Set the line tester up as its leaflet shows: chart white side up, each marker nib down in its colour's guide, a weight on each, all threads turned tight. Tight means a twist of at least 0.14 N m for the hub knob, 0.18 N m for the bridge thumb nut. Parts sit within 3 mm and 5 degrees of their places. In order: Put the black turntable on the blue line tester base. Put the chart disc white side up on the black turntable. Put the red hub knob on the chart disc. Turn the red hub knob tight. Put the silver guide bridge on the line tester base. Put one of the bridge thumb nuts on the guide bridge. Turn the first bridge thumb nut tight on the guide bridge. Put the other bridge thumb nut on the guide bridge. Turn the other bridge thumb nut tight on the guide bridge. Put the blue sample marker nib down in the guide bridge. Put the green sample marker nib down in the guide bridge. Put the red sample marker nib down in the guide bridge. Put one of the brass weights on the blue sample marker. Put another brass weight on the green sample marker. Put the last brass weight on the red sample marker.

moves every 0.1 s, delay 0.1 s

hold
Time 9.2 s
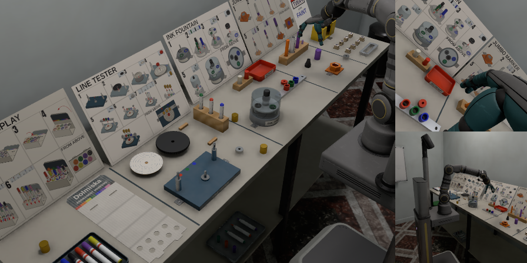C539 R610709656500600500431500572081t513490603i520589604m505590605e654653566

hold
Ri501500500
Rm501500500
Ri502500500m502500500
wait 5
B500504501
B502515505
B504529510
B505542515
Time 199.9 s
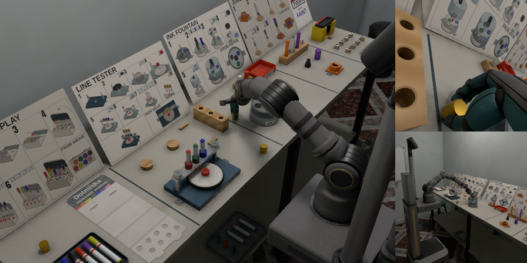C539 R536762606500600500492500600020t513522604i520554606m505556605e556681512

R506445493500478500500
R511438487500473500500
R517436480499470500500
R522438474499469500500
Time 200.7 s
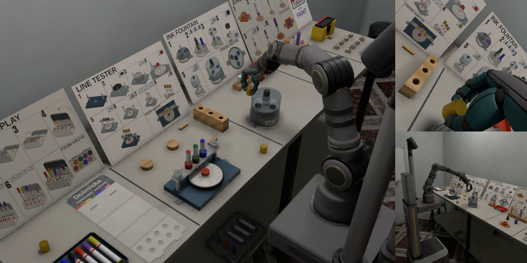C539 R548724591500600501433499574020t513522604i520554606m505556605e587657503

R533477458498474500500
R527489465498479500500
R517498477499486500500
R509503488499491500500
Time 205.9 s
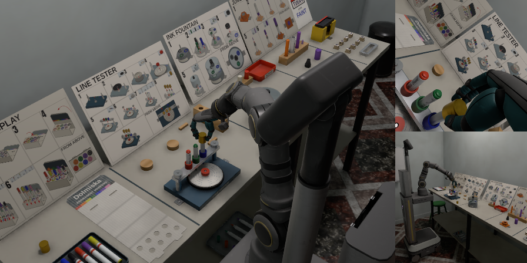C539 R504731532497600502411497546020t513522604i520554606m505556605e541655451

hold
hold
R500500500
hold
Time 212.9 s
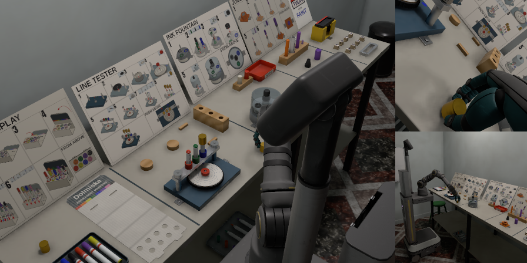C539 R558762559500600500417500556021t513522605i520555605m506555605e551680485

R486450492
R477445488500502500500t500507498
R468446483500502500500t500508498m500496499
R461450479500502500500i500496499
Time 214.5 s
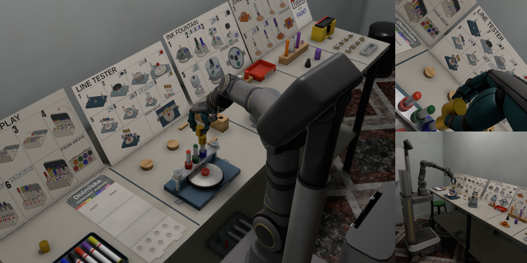C539 R500720527500600501422500563020t513522604i521555605m506555605e546653441

hold
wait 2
R500500501
hold
hold
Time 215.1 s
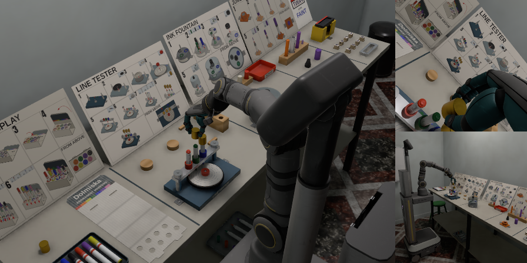C539 R498721526500600500422500563020t513522604i521555605m506555605e546653441

hold
R500508501
R500516501
R500520501500501500500
R500518500
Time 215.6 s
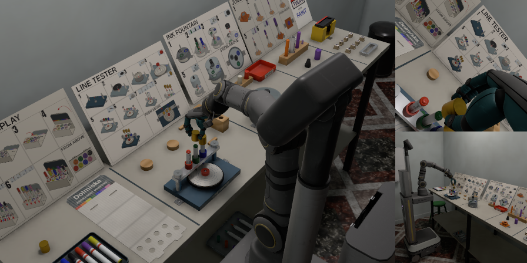C539 R498724526500600500422500563020t513522604i521555605m506555605e545653441

R500514500
R500511500
R500508501t502507499i499496499
R500507500
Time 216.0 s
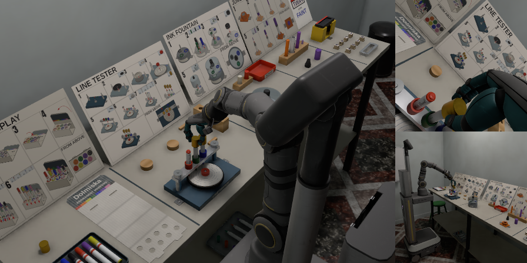C539 R498729526500600500423500564020t513522604i521555605m506555605e544653443

R500506500
R500504500
R500503501
R500502501
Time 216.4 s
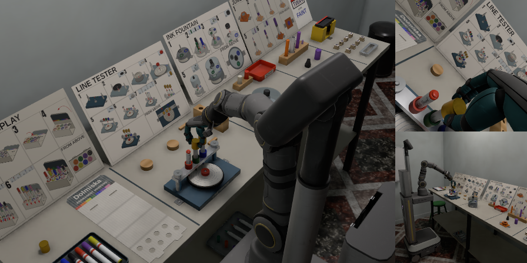C539 R498731526500600500423500564020t514522605i520555605m506554605e543653443

hold
hold
R500500500
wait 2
Rt500507498i499497499
Rt500503500i500498500m500499500
Rt500499500i500501500m500501500
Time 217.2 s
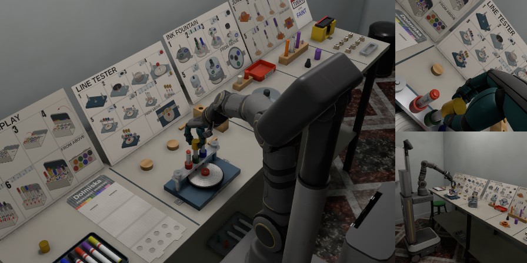C539 R498732526500600500423500564020t514522605i520555605m506554605e543653444

hold
Rt500498500i500502500m500502500
Rt500498500i500503500m500502500
Rt500496500i500504500m500504500
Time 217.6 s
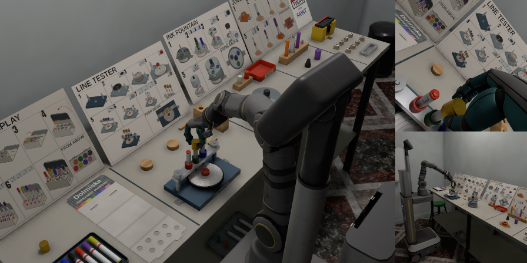C539 R498732526500600500423500564023t514520605i520557606m506556606e543653444

Ri500505500m500506500
Rt499497500
hold
Rt499500500
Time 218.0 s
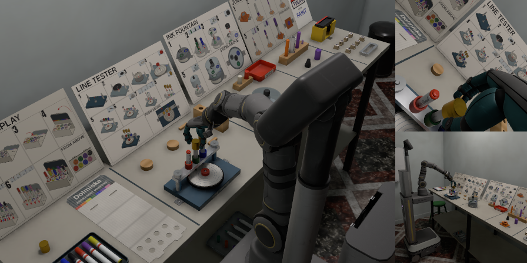C539 R498732526500600500423500564032t514517605i520562606m506561606e543653444

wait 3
R500490500
R497481499t500498500i500501500m500501500
R486478493500499500500t500497500i500502500m500502500
R472483485
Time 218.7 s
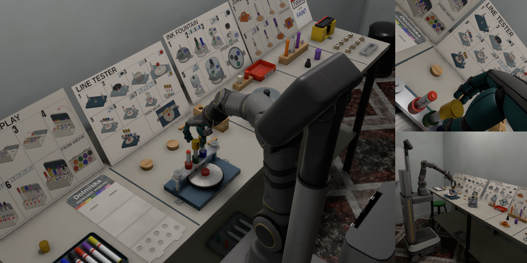C539 R498729526500600500423499564033t513516605i520563606m506563606e544653443

R457490477500498500500
R447495471
R442499467500498500500
R441501466
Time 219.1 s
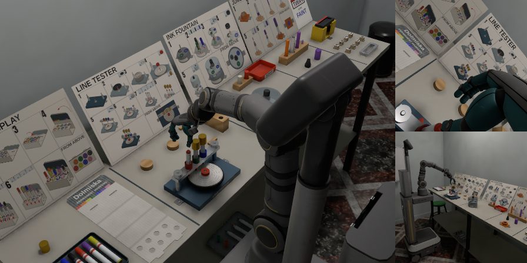C539 R486724519500600500422500562038t513514605i520564606m506564606e544653440

R441503465500498500500
R441504465
R442505465500498501500
R442506464500498501500
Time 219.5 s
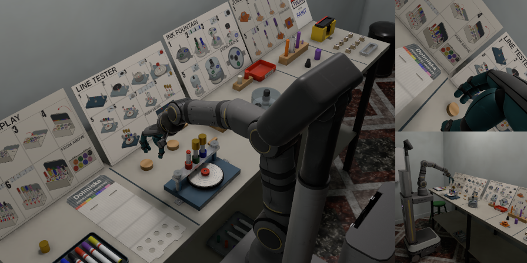C539 R465725506500600501420500561038t513514605i520564606m506564606e540653440

R443508464
R443509463500498500500
R444510464e465511497
R444510463500498501500e463513494
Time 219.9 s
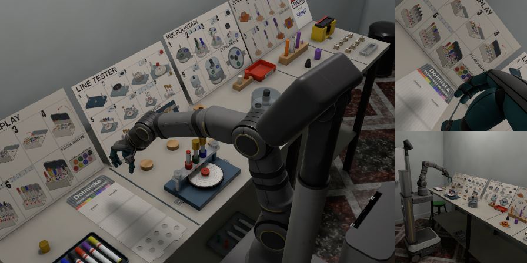C539 R444728493500600501419500559038t513514605i520564606m506564606e530655441

R444511463500498501500
R445513463500498501500
R446515463500498500500
R447517462500498500500
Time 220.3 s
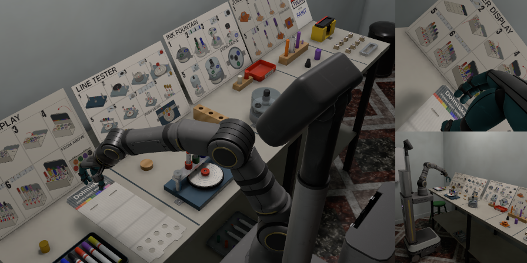C539 R424732479500600500418500557038t513514605i520564606m506564606e517661439

R447519462500498501500
R448522463500498501500
R451527464500498501500
R455532466500498501500
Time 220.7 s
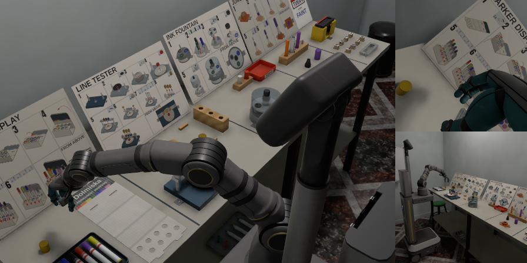C539 R405738465501600500417500555038t513514605i520564606m506564606e502672435

R466534473500498501500
R478532482
R489523492
R496514497
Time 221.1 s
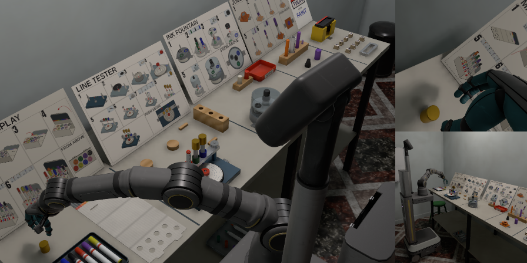C539 R392750455501600500416500554038t513514605i520564606m506564606e492686432

R499506499
hold
hold
hold
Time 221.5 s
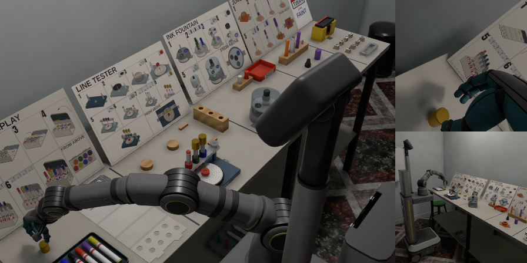C539 R391754453500600500415500553038t513514605i520564606m506564606e490688432

hold
hold
hold
R502499502
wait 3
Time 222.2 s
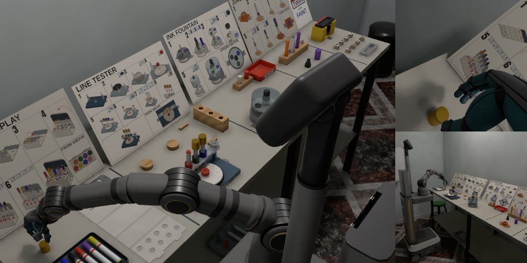C539 R391754454500600500415500553038t513514605i520564606m506564606e491688432

hold
R500512501
R500524502499499500500t500502500i500499500m500499500
R500530502t500507499i499497499m499497499
R501525501t500503500i500497500
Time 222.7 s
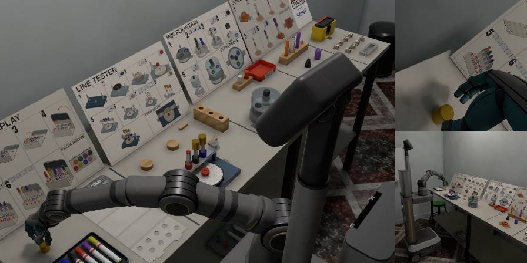C539 R391759454500600500415500553037t513515605i520564606m506564606e490690432

R501517500500500500500t500505499
R501509500t500499500
R501504501
hold
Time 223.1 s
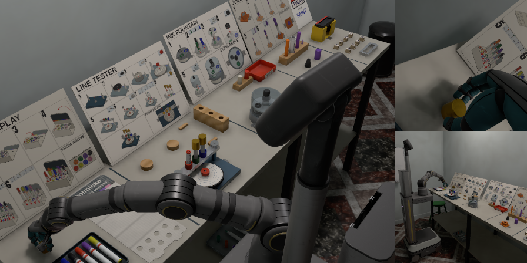C539 R391765454500600500415500553030t513519604i520561606m505562605e489693432

hold
Rt500502500i500496500m500498501
Rt500505500i500494500m500496501
Ri500494500
Rt500504500i500494500m501495500
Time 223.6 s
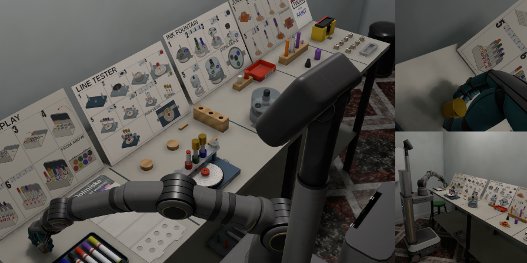C539 R391765454500600500415500553028t513519604i520558606m505560606e489693432

Rt500504500i500494500m501494500
Rt500499500i499499500m500494500
Rm500496500
Rt500505499i499495499m500498499
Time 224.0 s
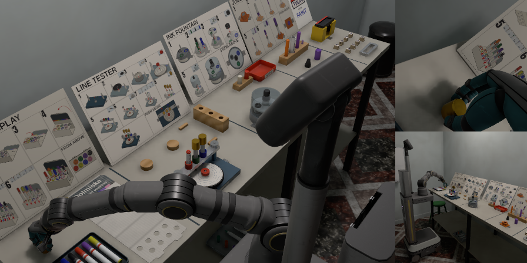C539 R391765454500600500415500553021t513521605i521554606m506555606e489693432

Rt501509498
Rt500507499i500495499
hold
hold
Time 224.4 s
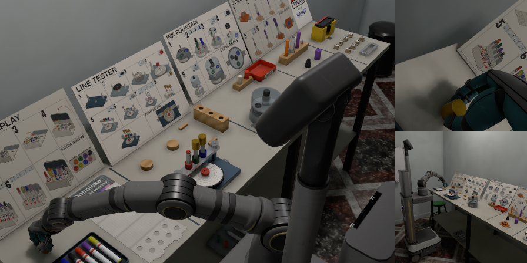C539 R391765454500600500415500553020t513521605i520553606m506554606e489693432

R500493501t501507499
R501484501
R502471504
R507461507500501500500
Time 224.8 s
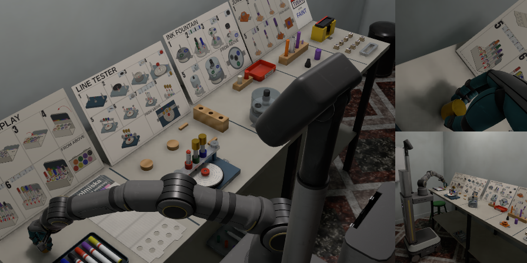C539 R391763454500600500415500553020t512521605i521553606m506554606e489692432

R516453515i499495499m499497499
R527450521500502500500t502508498
R537453528500502500500
R544459531500502500500
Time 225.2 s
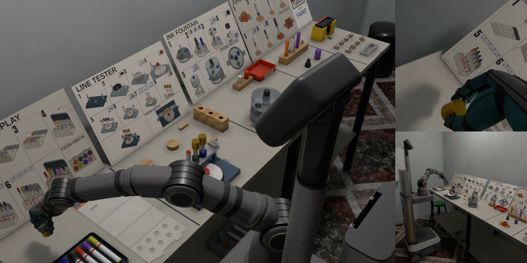C539 R396749458500600500416500554020t512521605i521554606m505554606e494682433

R548465534500502500500i499494498
R551469535500502499500
R553473536500502499500
R554476536500502499500
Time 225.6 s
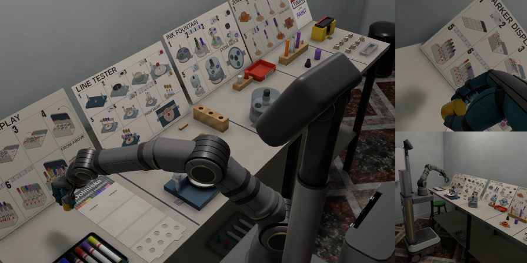C539 R412735470499600500417499556020t513521605i521553606m505554606e508667436

R555479536
R555481536500502499500
R556483536
R556485536499502500500
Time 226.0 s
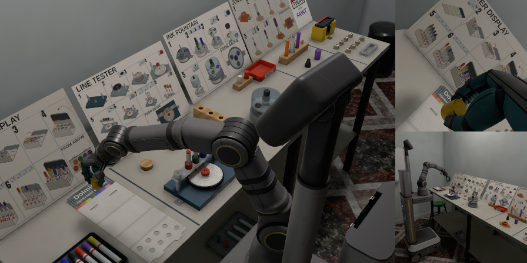C539 R431728482500600500418499557020t513521605i521553606m505554606e522658439

R557486536499502500500
R557487535
R558489535500502499500
R558490534500502499500
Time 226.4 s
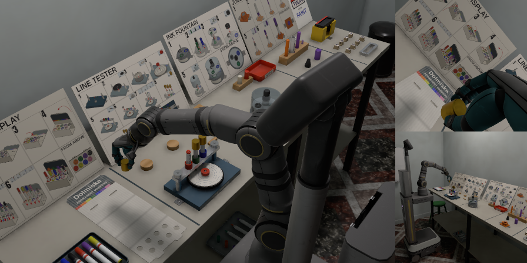C539 R450723495499600500419500559020t513521605i521553606m505554606e536654439

R558492534500502499500
R558493534500502499500
R558495534500502500500
R557497532500502500500
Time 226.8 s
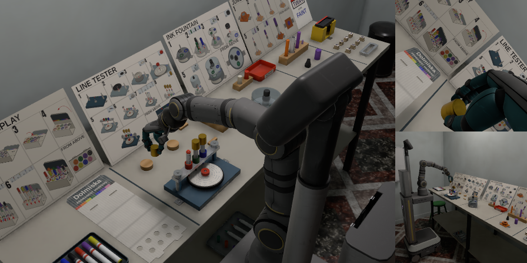C539 R471720507500600500421500561020t513521605i521553606m505554606e544652437

R550499528
R540502522500501499500
R525504514500501499500
R514504508
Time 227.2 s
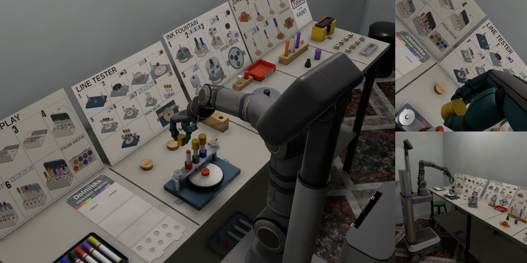C539 R489719517499600500422499563020t513521605i521553606m505554606e548652437

R505503504
R502501502
hold
hold
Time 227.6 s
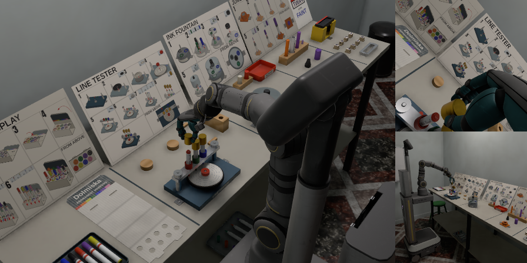C539 R493721519500600500422500563020t513521605i521553606m505554606e548652438

hold
hold
R499500500
hold
R499500500
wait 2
R499508501
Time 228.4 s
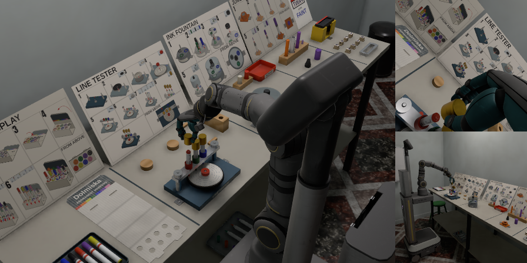C539 R493721519500600500422500563020t513521605i521553606m505554606e548652437

R499517501
R499521501
R500518501
R500513501
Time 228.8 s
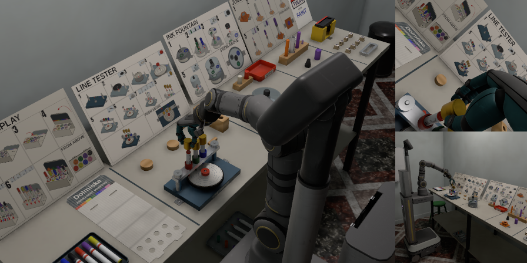C539 R492726519500600500422500563020t513521605i521553606m505554606e546652439

R500511500
R500509500
R500507500
R500505500
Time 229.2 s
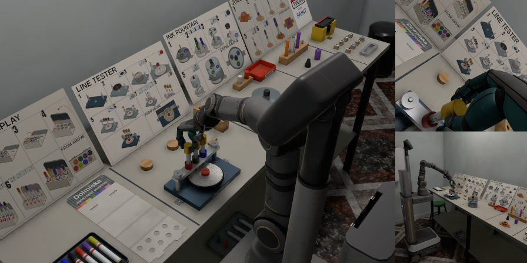C539 R492730519500600500422500563020t513521605i521553606m505554606e545652440

R499504500
hold
R499502501
R500501501
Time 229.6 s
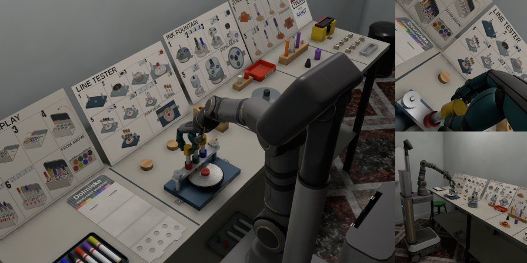C539 R492731519500600500422500563020t513521605i521553606m505554606e545652440

hold
hold
hold
R500500500t500504499i499497499m500499499
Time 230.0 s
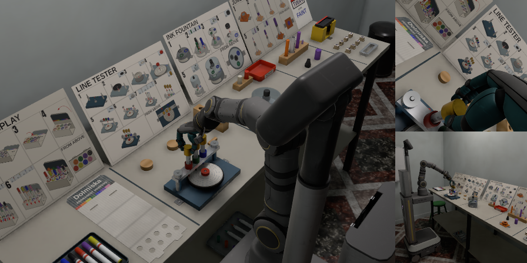C539 R492732519500600500422500563020t513521605i521553606m505554606e544652440

Rt500499500i500499500m500499500
Ri500501500m500501500
Rt500499500i500502500m500502500
Rt500498500i500503500m500503500
